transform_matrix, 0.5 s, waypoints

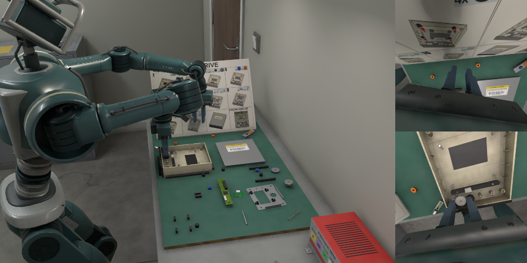R 402 -1 58, 0 0 -100, -35 -94 0, 27. L 600 92 91, 1 1 -100, 76 -64 0, 22. Base. Camera -63 -1109 762, 42 78 -47, 87 -49 -3
right matrix: 0.937 -0.351 -0.003 0.402 -0.351 -0.937 -0.002 -0.001 -0.002 0.003 -1.000 0.058; gripper: 0.027
left matrix: 0.644 0.765 0.007 0.600 0.765 -0.644 0.008 0.092 0.010 0.000 -1.000 0.091; gripper: 0.022
base: 0.000 0.000 0.000

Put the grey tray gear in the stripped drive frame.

right matrix: 0.936 -0.351 0.015 0.419 -0.350 -0.937 -0.010 -0.017 0.017 0.004 -1.000 0.084
